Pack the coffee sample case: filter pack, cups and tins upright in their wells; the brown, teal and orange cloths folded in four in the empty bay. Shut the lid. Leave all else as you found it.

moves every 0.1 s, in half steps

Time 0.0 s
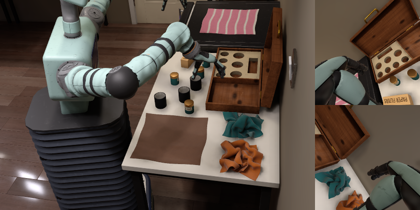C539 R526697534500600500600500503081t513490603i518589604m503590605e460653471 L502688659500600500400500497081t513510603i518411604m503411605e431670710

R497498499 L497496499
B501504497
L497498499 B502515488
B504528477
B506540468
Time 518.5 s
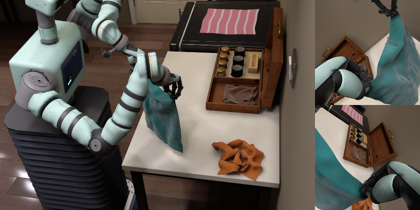C539 R494697507499600500573500568000t510546599i516539602m504548605e436708472 L465697549500600500400500500000t511455599i517453605m502455604e452623617

hold
hold
hold
R497504499 L496504505
R500514496 L495514507
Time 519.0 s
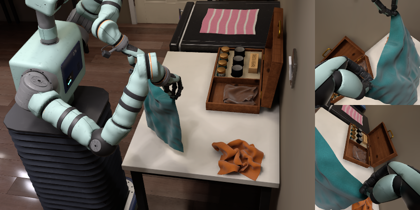C539 R494697507499600500573501568000t510546599i516539602m504548605e436709472 L465697549500600500400500500000t511455599i517453605m502455604e452623617

R503524496 L496526509
R506532499 L497534513
R512536505 L505536513
R515536512e505534536 L513536516
R520534517 L518536518
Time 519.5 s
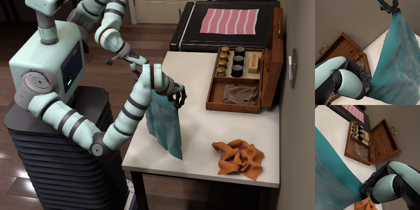C539 R497707507499600500573500568000t510546599i516539602m504548605e436717477 L466707552500600500400500500000t511455599i517453605m502455604e455627616

R522532520 L521534519
R522532520 L522532520
R521530519 L522530520
R521530519499500498500 L522530520
R523530519 L522530520
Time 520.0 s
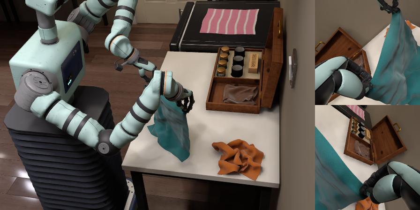C539 R504717512499600500573501569000t510546599i516539602m504548605e437722486 L473717557500600500400500500000t511455599i517453605m502455604e461633619

R523530519e508516541 L522530520
R522528520 L524530521
R524526521 L525528523
R527524522 L525526523
R528522524 L528524524
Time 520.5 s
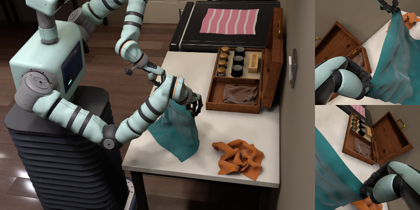C539 R511726517499600500573501569000t510546599i516539602m504548605e439725495 L480726562500600500400500500000t511455599i517453605m502455604e467640624

R528520524e509490513 L530520523
R528518524e509486504 L528518524
R530518523e510484506 L529518526
R530518523e512482505 L531520525
R530518523e513480503 L531518525
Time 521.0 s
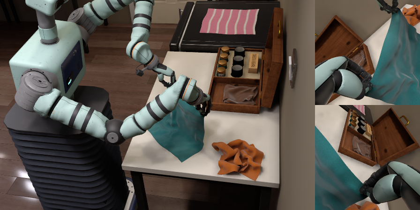C539 R520731523499600500573501569000t510546599i516539602m504548605e442721497 L489731568500600500400500500000t511455599i517453605m502455604e470647631

R530518523e514478509 L531518525
R528516524e514476511 L531518525
R528516524e516472510 L528518524
R530518523e517472516 L528520524
R530518523e517470525 L530520523
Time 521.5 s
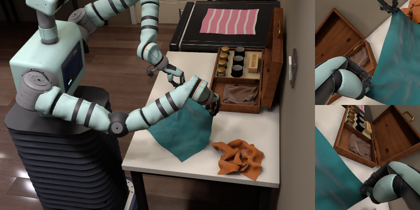C539 R530738530499600500573501569000t510546599i516539602m504548605e446715501 L499738575500600500400500500000t511455599i517453605m502455604e473653638

R525518519 L526518520
R502510504 L503510505
R478502487 L478504487500500500500
R472496481 L474498480
R478494484 L481494485
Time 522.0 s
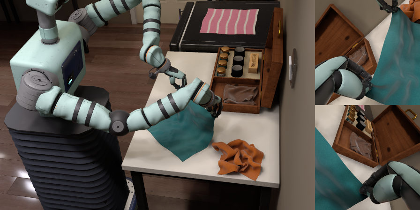C539 R530741530500600500573500568000t510546599i516539602m504548605e445716501 L499742576500600500400500500000t511455599i517453605m502455604e474655637

L488494495
hold
R496496502
L498498501
hold
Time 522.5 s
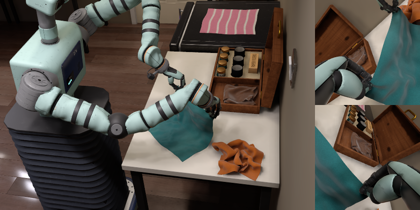C539 R529741530499600500573501568000t510546599i516539602m504548605e445717500 L498741575499600500400499500000t511455599i517453605m502455604e473655637

hold
hold
L497496499
hold
hold
R491498496501500497500 L491500496
